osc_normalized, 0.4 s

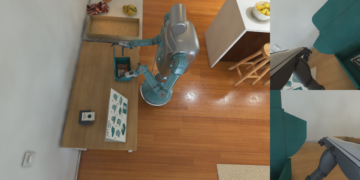R 545 -207 84, 62 43 -66, 75 -57 33, 96, tips 15 -32 111, 21 125 112, 4 125 113. L 461 190 174, 23 1 -97, -95 -19 -23, 96, tips 15 31 112, 21 -124 112, 4 -124 114. Base. Camera 513 914 1544, -8 -40 -91, -100 7 6

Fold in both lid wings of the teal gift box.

[0.000, 0.000, 0.000, 0.000, 0.000, 0.000, -0.99, 0.000, 0.000, 0.000, 0.000, 0.000, 0.000, 0.000, 0.000, 0.000, 0.348, 0.163, -0.308, -0.612, -0.379, 0.190, -1.00, 0.000, 0.000, 0.000, 0.000, 0.000, 0.000, 0.000, 0.000, 0.000, 0.000, 0.000, 0.000]
